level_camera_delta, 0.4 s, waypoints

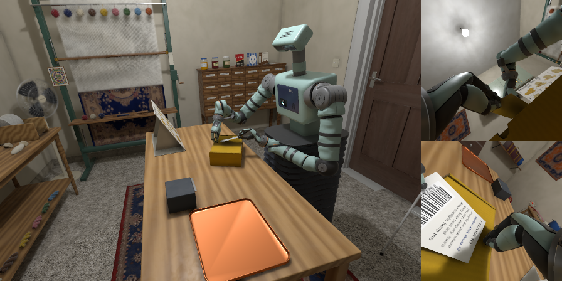R 5 484 1128, -1 100 -1, -49 -1 -87, 0, tips 11 39 103, 17 37 104, 4 41 104. L 137 451 1112, -97 21 14, 21 98 -3, 0, tips 13 -31 104, 18 -39 104, 4 -44 105. Base. Camera 576, -2 39 92, 100 6 0

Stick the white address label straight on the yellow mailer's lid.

R500503501500500500500t504516492i500492495m499495498 L492476501500500500501t501491497i499503499m500502499 B500500500
